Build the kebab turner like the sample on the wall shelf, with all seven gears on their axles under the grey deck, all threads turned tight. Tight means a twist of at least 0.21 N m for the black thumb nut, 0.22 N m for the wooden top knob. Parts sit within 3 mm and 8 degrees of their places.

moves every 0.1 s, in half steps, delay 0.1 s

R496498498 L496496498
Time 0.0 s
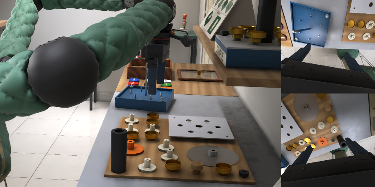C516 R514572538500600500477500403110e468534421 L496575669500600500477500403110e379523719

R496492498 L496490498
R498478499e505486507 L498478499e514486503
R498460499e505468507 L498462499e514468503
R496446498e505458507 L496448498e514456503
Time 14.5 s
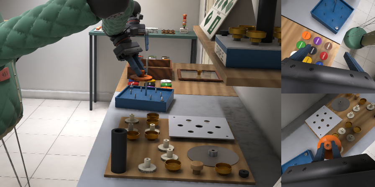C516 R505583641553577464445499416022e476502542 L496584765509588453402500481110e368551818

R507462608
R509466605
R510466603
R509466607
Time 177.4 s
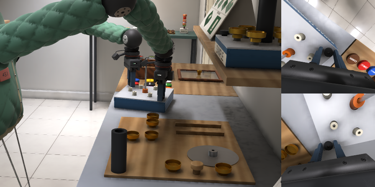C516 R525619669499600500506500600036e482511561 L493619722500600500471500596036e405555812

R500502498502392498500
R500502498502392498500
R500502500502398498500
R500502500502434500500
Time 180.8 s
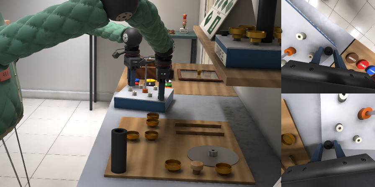C516 R525615669499600500498500600048e481510559 L493615722500600500469500595037e405554812

R492456472500470500500 L495462505496472510500
R487466455500466500500 L496460510494466511500
R484480437500462500500 L497460520494464511500
R478492423500462500500 L497462528494464511500e487498504
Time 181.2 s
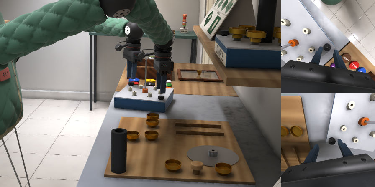C516 R524607663499600500475500597062e480508549 L492607724493600496450500587037e403554812

R477502417500462500500 L499464532492464509500e481498505
R476508413500462500500 L498466536492464509500e479506507
R476518413500462500500 L497468542492464509500
R479522420500462500500e495524432 L499470544492464509500
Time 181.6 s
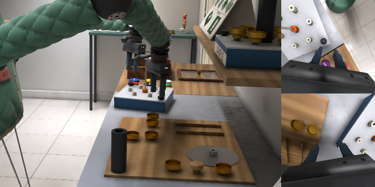C516 R519608645500600500449500586062e477510531 L492600731489599488429500571037e397556814

R482530434500464500500e498528449 L500472547490464509500
R486536449500464500500e504534464 L502472547490464509500
R491536470500472502500 L500474549491464507500
R496530485500480500500 L502472549489464504500
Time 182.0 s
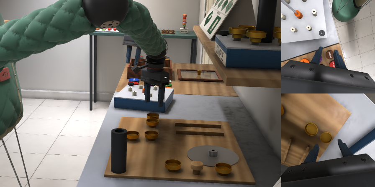C516 R516615633500600500429500570062e476515521 L493595742487597478413499550037e390559816

R497516495500488500500 L502474549489464504500
L501474545489464504500
L501476543489464504500
L503476541488464502500
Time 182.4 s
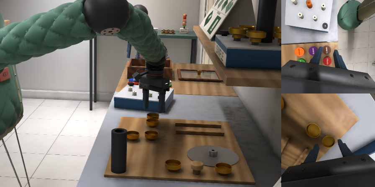C516 R516619632499600500424500565062e477516520 L494590752491594467403499525037e383564817

R498498498 L504478537488464500500
L503480533488464500500
L504482527490464500500
L502484523490466500500
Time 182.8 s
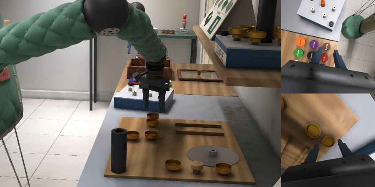C516 R516619632499600500424500565062e477517520 L495586760500591458400500499037e376568818

L502490514490472498500
L501492508492480499500
L500494502496490499500
hold
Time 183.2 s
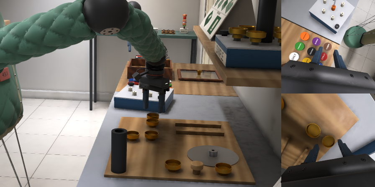C516 R516619632499600500424500565062e477517520 L496585763509588453402499481037e373570818

hold
R498510500
R498522502500500498500
R498530502
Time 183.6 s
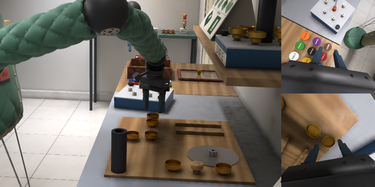C516 R516620632500600500424500565062e478518521 L496585763509588453402499480037e372570818

R498532500
R498530498
R498526498
R498514500
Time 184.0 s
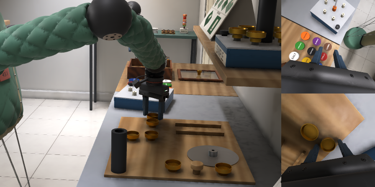C516 R516627632500600500424500565062e479521522 L496585763509588453402499480037e372570818

hold
hold
hold
R498498498500500500473
hold
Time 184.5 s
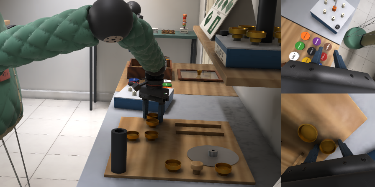C516 R516628633500600500424500565062e480522522 L496585763509588453402499481037e372570818

hold
hold
hold
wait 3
R498476500500496500500
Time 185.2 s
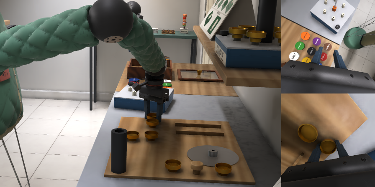C516 R516629632500600500424500565046e480522522 L496585763509588453402499481037e372570818

R497454504500492500500e497484508
R496436524500484500500e498478522
R495432546500478500500e506482539
R495438570500476500500e514492561 L498496500
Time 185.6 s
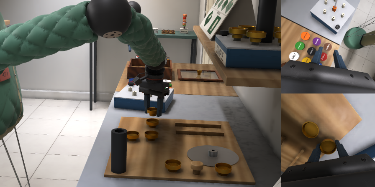C516 R516619636500600500419500558046e479517525 L496585763509588453402499480037e372570818

R496450585500478500500e520498576
R495460594500478500500e522504587
R492466596502478500500e520506588
R492472596502478498500
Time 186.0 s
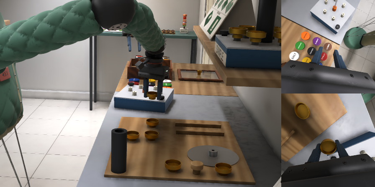C516 R515610654500600499410500544046e482515540 L496585763509588453402499481037e373570818

R492476598500476498500
R493490590500476500500
R493504578502476500500
R496520552502480500500
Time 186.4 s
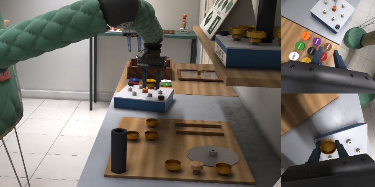C516 R514607674499600500404500528046e485518557 L496585763509588453402499481037e373570818

R498526524500484498500
R499518506
hold
hold
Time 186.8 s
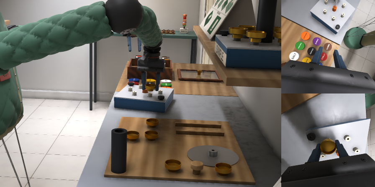C516 R514612680500600500402500519046e486521560 L496585763509588453402499481037e373570818

hold
R498502500502500500500
R496508499
R496512497
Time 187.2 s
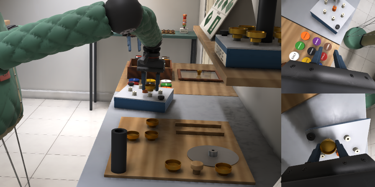C516 R514612680500600501402500519046e486522560 L496585763509588453402499480037e373570818

R498512498
R498514498
R496514497
R496510497
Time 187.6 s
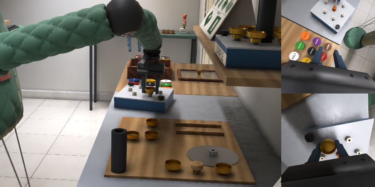C516 R514616680500600501402500519046e487524560 L496585763509588453402499481037e373570818

hold
hold
R498502498500498502512
hold
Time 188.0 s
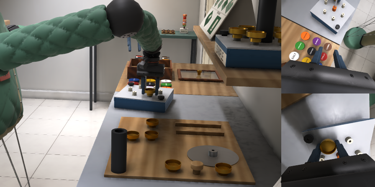C516 R514616680500600501402499518046e487524560 L496585763509588453402499481037e373570818

R498502498500500500500
hold
hold
hold
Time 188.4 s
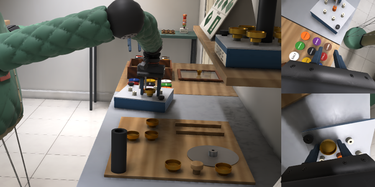C516 R514617680499600500402499518058e487525561 L496585763509588453402499481037e373570818

hold
R498472498500500500504e498492514
R499448496500502500500
R498432486500510500500
